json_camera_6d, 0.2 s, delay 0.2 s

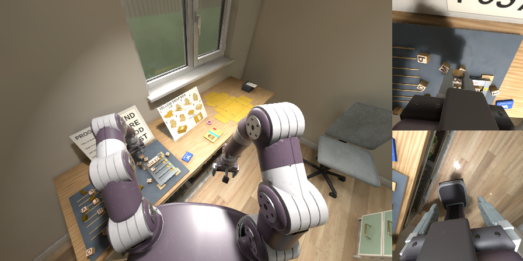R 147 233 705, 0 67 74, 100 6 -5, 94. L -374 164 882, 0 67 75, 76 -48 43, 24. Base. Camera 859, 0 -67 -74
{"right": {"position": [0.147, 0.233, 0.705], "rotation": [0.077, -0.740, 0.668, 0.997, 0.056, -0.052], "gripper": 0.094}, "left": {"position": [-0.374, 0.164, 0.882], "rotation": [-0.646, -0.571, 0.507, 0.763, -0.481, 0.431], "gripper": 0.024}, "base": [0.000, 0.000, 0.000]}

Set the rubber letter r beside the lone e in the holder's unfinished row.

{"right": {"position": [0.147, 0.233, 0.705], "rotation": [0.077, -0.741, 0.667, 0.997, 0.057, -0.051], "gripper": 0.094}, "left": {"position": [-0.312, 0.189, 0.860], "rotation": [0.114, -0.736, 0.668, 0.993, 0.081, -0.080], "gripper": 0.012}, "base": [0.000, 0.000, 0.000]}
